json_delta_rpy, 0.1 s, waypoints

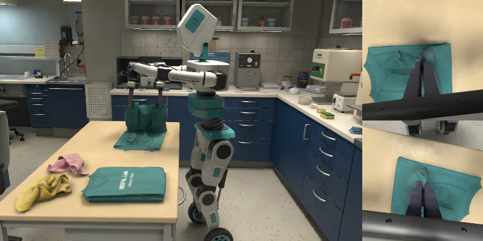R 325 -81 1014, 0 0 -100, 21 98 0, 6. L 523 -131 1013, 13 -3 -99, -21 -98 0, 6. Base. Camera 673 1826 1442, -24 -93 -26, -97 24 2

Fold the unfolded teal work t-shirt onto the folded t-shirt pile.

{"right": {"position": {"x": -0.5, "y": -1.9, "z": 0.0}, "rotation": {"roll": 0.0, "pitch": 0.0, "yaw": 0.4}, "grip": 0.05}, "left": {"position": {"x": -1.0, "y": -3.9, "z": 0.0}, "grip": 0.06}}
